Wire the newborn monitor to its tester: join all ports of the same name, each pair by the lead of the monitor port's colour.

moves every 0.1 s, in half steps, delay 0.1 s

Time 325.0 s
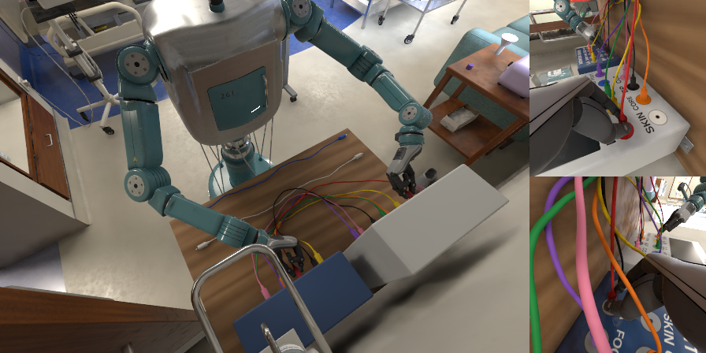C559 R516682281543558431585500552003t516534624i516558626m507545562e413646332 L601665332542557430586500551002t516464624i516440625m506455563e582637444

R502500492t503533484i507466482 L505500494t503468485i506532484m500500501
R502502489t505541478i508459475 L507500493t504462478i508538477
R504500488i508459474 L509500492t505461478i507539476
R504500485 L509500489
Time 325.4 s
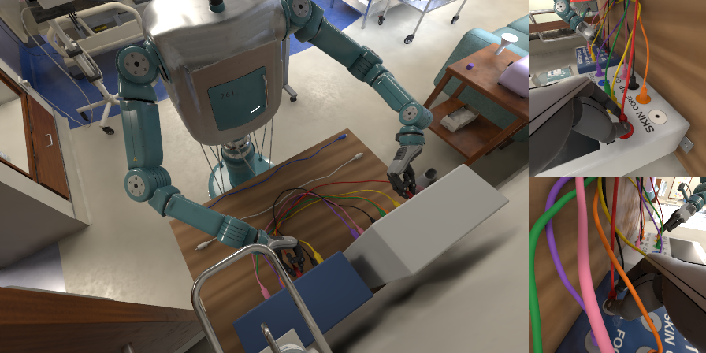C559 R516682280543558431585500553001t516535624i516558626m507545563e413646332 L601665332542557430586500551000t516463624i517440625m506455563e582637443

R505500482m500500499 L511498488m500500499
R504500481499502498500 L514498485
R504498478 L516498484
R505498475 L518498483
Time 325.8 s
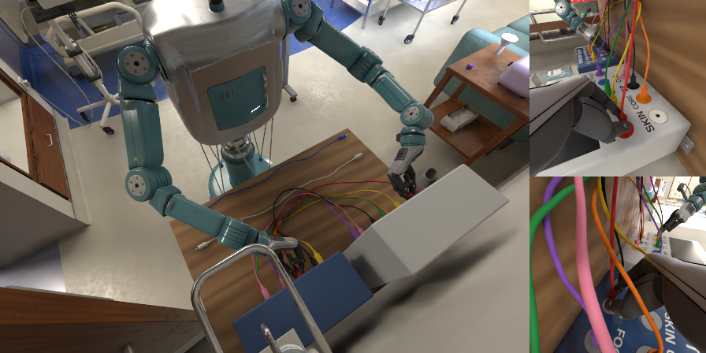C559 R517682280543558431585500553001t516536624i516558626m507545563e414646332 L601664331541558430586500551000t517463624i516440625m506455563e581637442

R505498472 L519500485
R505498475 L519498485
R503498476
hold
